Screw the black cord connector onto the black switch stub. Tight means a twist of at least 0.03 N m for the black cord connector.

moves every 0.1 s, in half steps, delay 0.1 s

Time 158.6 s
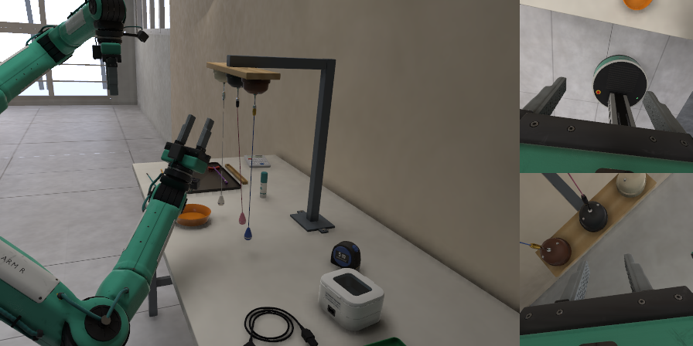C518 R465548490530415544417500556050e435618377 L397541526501600500539499408110e329515584

hold
hold
hold
hold
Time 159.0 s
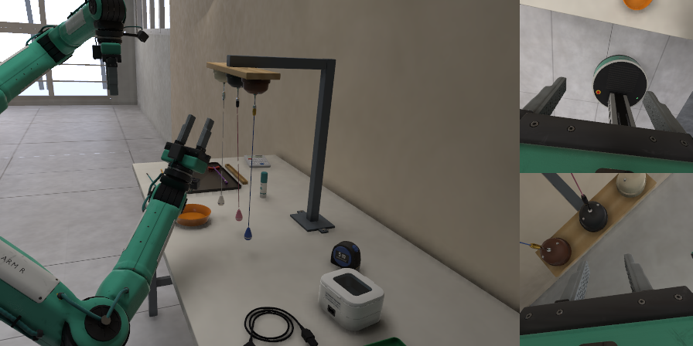C518 R465548490530415544417500556050e435618377 L397541526501600500539499408110e329515584

hold
hold
hold
hold
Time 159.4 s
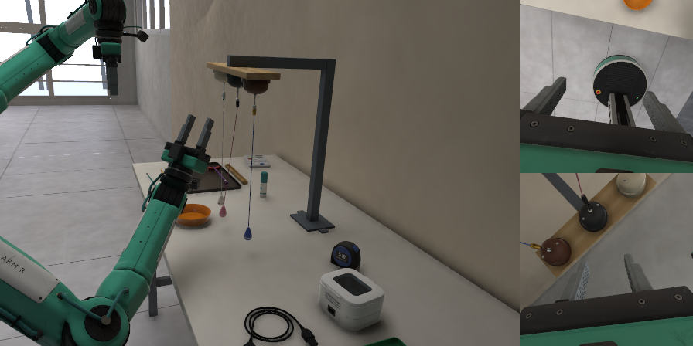C518 R465548490530415544417500556050e435618377 L397541526501600500539499408110e329515584

hold
hold
hold
hold
